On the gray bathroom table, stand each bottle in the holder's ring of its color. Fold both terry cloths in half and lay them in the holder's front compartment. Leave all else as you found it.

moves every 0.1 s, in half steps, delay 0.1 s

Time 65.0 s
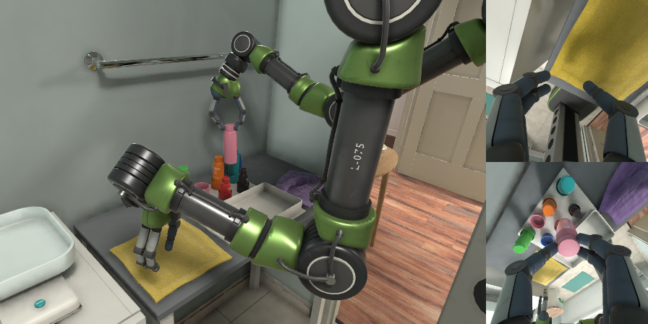C524 R488584501511599492599490508025t500479645i512522647m488521647e568554462 L463621396494600499534503594050t500534645i512467646m488467646e541585358

R419560479511500508500
R433566491513498507500
R455556497511498505500
R477542501
R493522503
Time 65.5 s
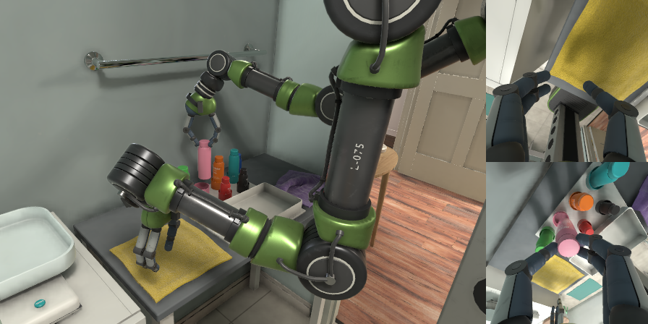C524 R473596498507600499599493509025t500479645i512522647m488521647e562549460 L462621396494600499534503594050t500534645i512467646m488467646e541585358

hold
R502500501502500501500
hold
hold
R503502500
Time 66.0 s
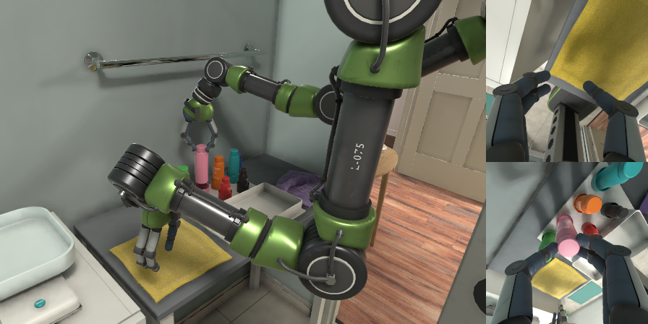C524 R471599498506600500599494508025t500479645i512522647m488521647e562549459 L463621396494600499534503594050t500534645i512467646m488467646e541585358

R503508500
R503518500502500501500
R503526500
R503530500
R503532500
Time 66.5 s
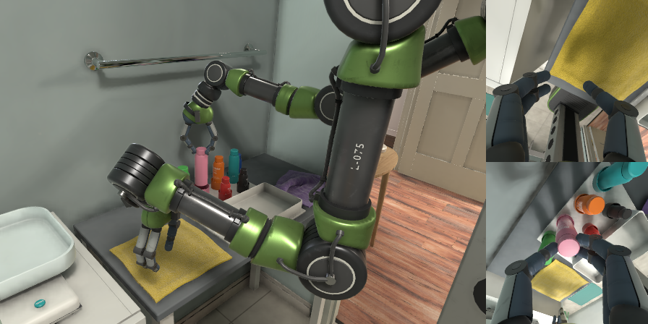C524 R471602498506600501599494508025t500479645i512522647m488521647e562550459 L463621396494600499534503594050t500534645i512467646m488467646e541585358

R503532500
R503530500
R503522500
R503516500
hold
